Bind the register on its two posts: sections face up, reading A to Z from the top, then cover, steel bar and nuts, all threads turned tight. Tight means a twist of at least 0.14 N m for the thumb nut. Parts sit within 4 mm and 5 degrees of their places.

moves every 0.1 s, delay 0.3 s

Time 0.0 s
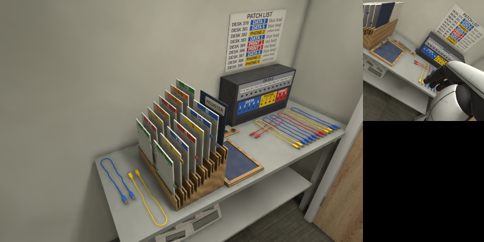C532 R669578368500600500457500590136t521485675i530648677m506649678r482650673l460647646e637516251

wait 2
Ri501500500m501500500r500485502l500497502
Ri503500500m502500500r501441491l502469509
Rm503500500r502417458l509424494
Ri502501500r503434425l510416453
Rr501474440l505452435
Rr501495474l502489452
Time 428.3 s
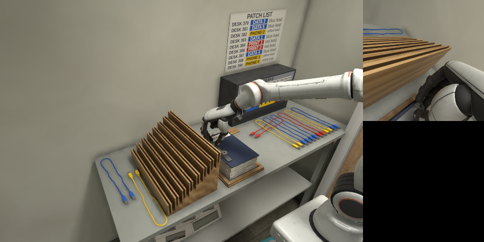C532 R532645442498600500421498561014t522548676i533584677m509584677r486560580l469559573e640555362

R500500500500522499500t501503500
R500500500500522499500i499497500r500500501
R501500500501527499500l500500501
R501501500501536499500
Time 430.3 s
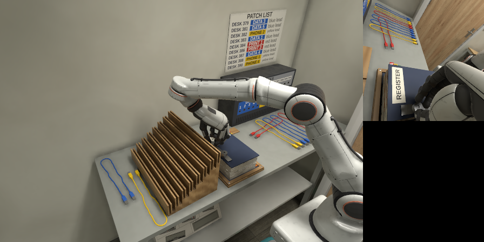C532 R532645441501600500599499490011t519550676i534582677m508580677r486559584l469558576e588574390

Rt499500500i500501500m500500499
Rt500499500i500502500m500501500
Rt500498500i500503500m500502500l501500500
Rt501498500i500503500m500503500
Rt501495500i500505500m500506500r500500501l501500501
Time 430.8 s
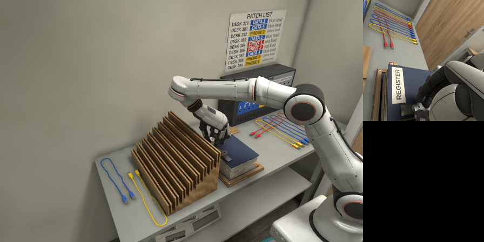C532 R532645441502600500599498490012t518548676i534583677m508581676r485559583l469558576e588574390

Rt503492500i500508500m500509501r501498504l500500502
Rt504492500m500508501r501497505l500500504
R502499499t502496500i500504501r500497505l500500504
Rt500500501m500502501r500500503
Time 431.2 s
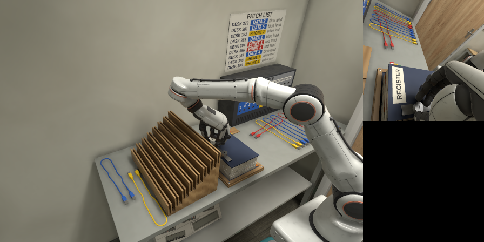C532 R532646442502600500599498490022t519544676i534588677m509586676r485559584l469558577e588574391

R501498499t500501500r500500503l500500502
R500497500500498500500l501500502
R500498500500483500500r500500503
R500499499500465500500r500501502l501499501
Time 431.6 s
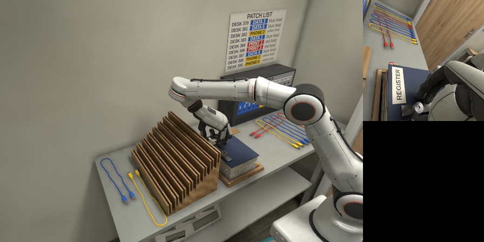C532 R532646441502600500599498490034t521538677i534594678m509593678r486556590l469558581e588574391

R501498497500456500500l500499501
R501498498500453500500l500499501
R501498499500451501500
R502498499501450501500l501499501
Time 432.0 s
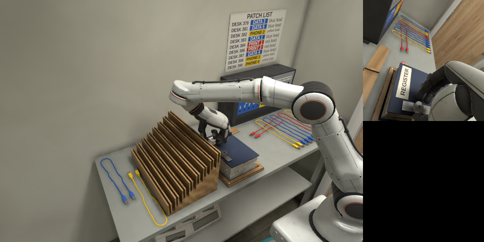C532 R532645441502600500597498525033t522539676i534594678m509593678r486557593l470557583e591571386

R502498498501450501500
R502498498501452501500
R502498499501453501500
R502498499500456501500
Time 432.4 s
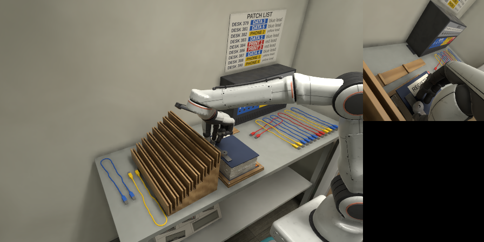C532 R532645441502600501554498584033t521539676i534593678m509593678r486557594l470556584e608560375

R503499499500458502500
R503499499500461502500
R502498500500469502500
R502498501500474502500
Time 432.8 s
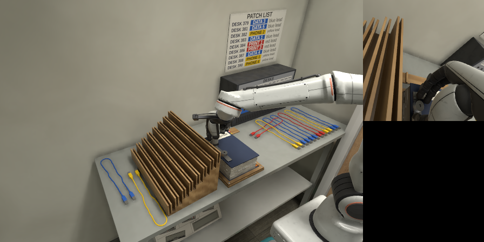C532 R532645441502600501488499599033t522539676i534593678m509593678r486557594l470556584e629555368

R502499501500477502500
R502499500500478502500
R502499500500479501500
R502498501500479501500
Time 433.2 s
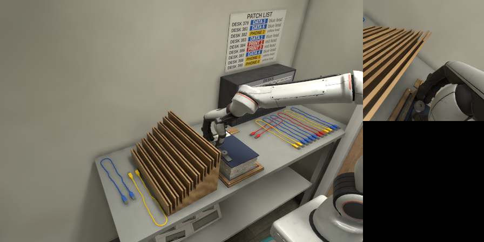C532 R532645441500600501445499583033t521539676i534593678m509593678r486557594l470556584e639555363

R501499502500480501500
R501499501500480501500
R501499501499480501500
R501499501499480501500
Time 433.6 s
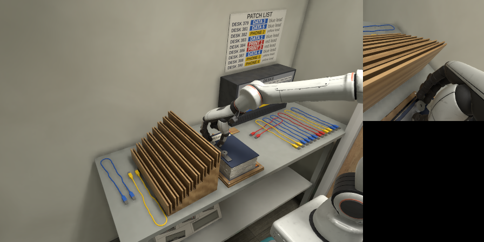C532 R533645441499600501421499561033t521539676i534593678m509593678r486557594l470556584e641555361

R501500501499478501500
R501499500499475501500
R501499501499474501500
R501499501499474501500
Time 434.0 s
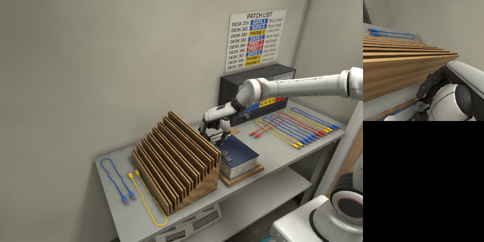C532 R533645441499600501406499534033t521539676i534593678m509593678r486557594l470556584e638555363

R501500501499470500500
R501500501499465500500
R501500501499461500500
R501500501499456499500
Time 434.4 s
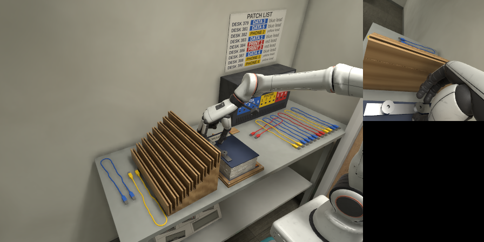C532 R533645441498600501400498495033t522539676i534593678m509593678r486557594l470556584e632555370

R501500501499453499500
R500502500498453499500
R500502499498454498500
R499502498498464498500t500504501i500494500m500494500
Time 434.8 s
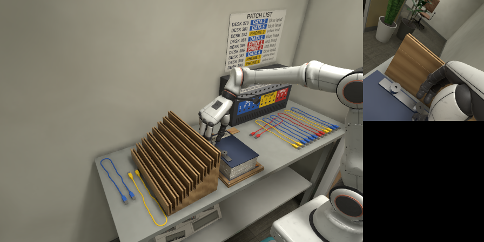C532 R533645442497600501423499436033t521539676i534593678m509593678r486557594l470556584e621559385

R499501499498481498500t500510501
Rt500510500i500494500m500494500
Rt500502499i500498499m500499499
Rt500504498i500498499m500499499r500500499l500500499
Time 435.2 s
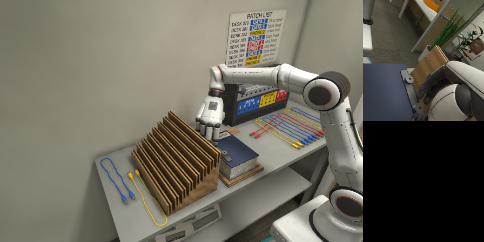C532 R532645441498600498472498404028t522541677i534590678m509590678r486557594l470556584e607567399

Rt501508497i499497499m500497499r500500496l500500496
Rt501512497i499496499m500496499l501500496
Rm500497499r500500496l501501496
Rt501511497i500497499m500497499r500500496l501501496
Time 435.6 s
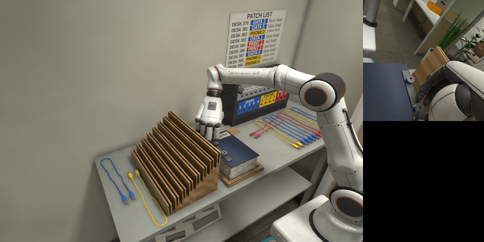C532 R532646442499600498473498404021t521544677i534586677m509587677r486557593l470556584e605569400

Rt501511497r500500496
R501499498500509500500r499501496l500501497
R501499497500526500500r499501496l500501497
R502499497500538500500r500501496l500501497
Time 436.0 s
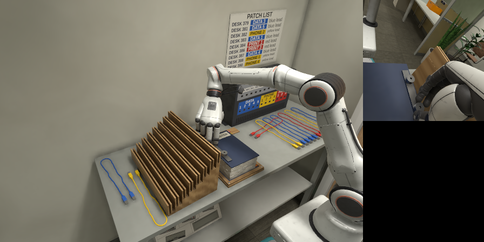C532 R532646442499600498473498404016t521546676i533583677m509583677r487557587l470557578e605569400

R502499497501546500500r500501497l500501497
R501499498501549501500t504511497r500502498
R501499498501547502500r499502498l500501498
R501499498501544502500r499502499l500501499
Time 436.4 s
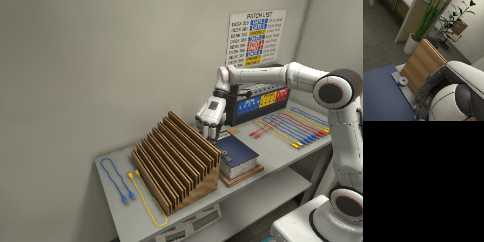C532 R532646442500600498436499423015t520547676i533582676m509583676r486558582l470558574e611564395

R501499498501540501500r499502499
R501499498501535501500
R501500498502529501500t503507498
R501500498502527501500t502504500i500500501m500499500r500500501l501499502
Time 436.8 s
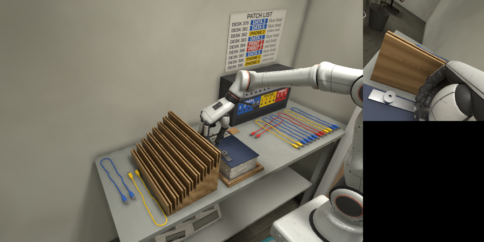C532 R532646442499600499402499481014t521548676i533582677m509583677r486560580l469559572e625557378

R501500498501526500500r500499503l501498503
R501500498501524500500
R501501499501522500500t502503499i499498499r500499503l501499503
R501501499501520500500
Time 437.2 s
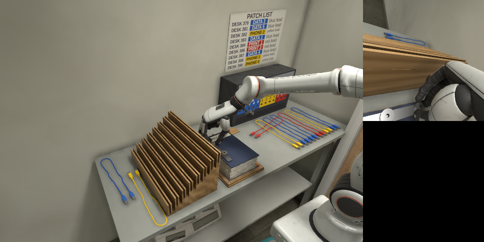C532 R532645442498600500403498525014t521548676i533583677m509584677r485560581l469559573e634555367

R500501499501520500500
R501501499501520500500
R501501499501520500500
R501501499501521499500
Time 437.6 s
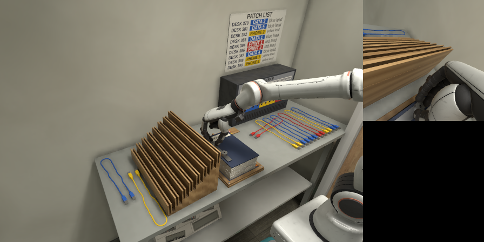C532 R532645442498600500416498555014t522548676i533583677m509585678r486559584l469557576e639555363

R501500499501522499500m500497499r500500501l501500501
R501500500501522499500
R501501500500522500500
R501501500500526500500
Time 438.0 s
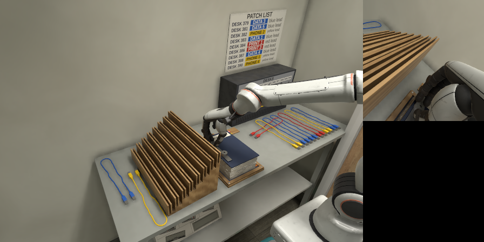C532 R532645441499600501437498578014t522549676i533584677m509585678r486559585l469557577e641555362

R501500500500534499500
R501500500501541498500
R501501500501546498500t500502499
R501501500500547499500m500499499
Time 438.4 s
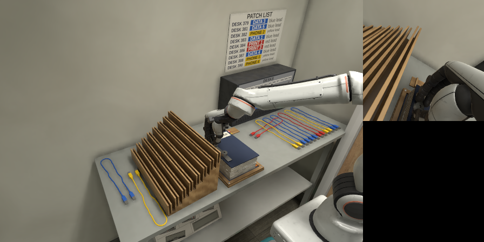C532 R532645441498600501470498595014t523549676i533584677m509584677r486559586l470557577e638555364

R501501500500548499500t499503500
R501501500499550499500t499504499i500499500
R501502500499550499500m500501501
R501502500499549498500t502504499i500499500m500500501
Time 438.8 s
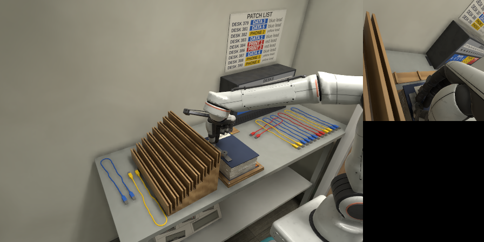C532 R532645442500600503546498589012t522549676i533583677m509582676r486559586l470557577e616558372

R501502500499549498500
R501503501499548499500t502503500
R501503501499546500500t501504500i500499500m500499500r500500499l500500499
R501503501499530500500t501505499i500498500m500498499r500500498
